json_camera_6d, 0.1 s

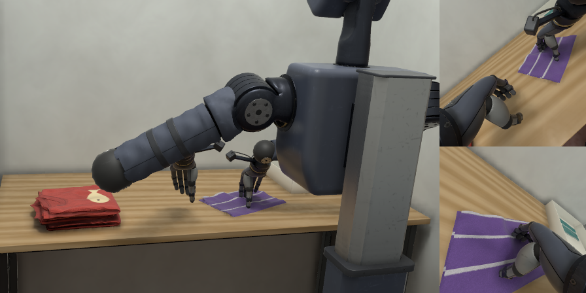R 87 175 1767, -11 96 25, -15 -26 95, 80, tips 15 -1 125, 21 94 125, 4 94 125, -12 95 122, -28 96 107. L -84 141 1576, 6 95 29, 10 28 -95, 43, tips 15 -18 124, 21 -76 125, 4 -76 125, -12 -77 121, -28 -78 109. Base. Camera 610, 7 -97 -24
{"right": {"position": [0.087, 0.175, 1.767], "rotation": [-0.983, -0.071, -0.171, -0.147, -0.263, 0.953], "gripper": 0.080, "thumb": [0.015, -0.001, 0.125], "index": [0.021, 0.094, 0.125], "middle": [0.004, 0.094, 0.125], "ring": [-0.012, 0.095, 0.122], "little": [-0.028, 0.096, 0.107]}, "left": {"position": [-0.084, 0.141, 1.576], "rotation": [0.993, -0.087, 0.076, 0.098, 0.284, -0.954], "gripper": 0.043, "thumb": [0.015, -0.018, 0.124], "index": [0.021, -0.076, 0.125], "middle": [0.004, -0.076, 0.125], "ring": [-0.012, -0.077, 0.121], "little": [-0.028, -0.078, 0.109]}, "base": [0.000, 0.000, 0.000]}

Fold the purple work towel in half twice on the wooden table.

{"right": {"position": [0.087, 0.179, 1.766], "rotation": [-0.982, -0.066, -0.176, -0.154, -0.255, 0.955], "gripper": 0.071, "thumb": [0.015, 0.007, 0.125], "index": [0.021, 0.088, 0.126], "middle": [0.004, 0.092, 0.125], "ring": [-0.012, 0.089, 0.122], "little": [-0.028, 0.091, 0.109]}, "left": {"position": [-0.084, 0.141, 1.576], "rotation": [0.993, -0.089, 0.077, 0.099, 0.285, -0.953], "gripper": 0.043, "thumb": [0.015, -0.018, 0.124], "index": [0.021, -0.076, 0.125], "middle": [0.004, -0.076, 0.125], "ring": [-0.012, -0.077, 0.121], "little": [-0.028, -0.078, 0.109]}, "base": [0.000, 0.000, 0.000]}
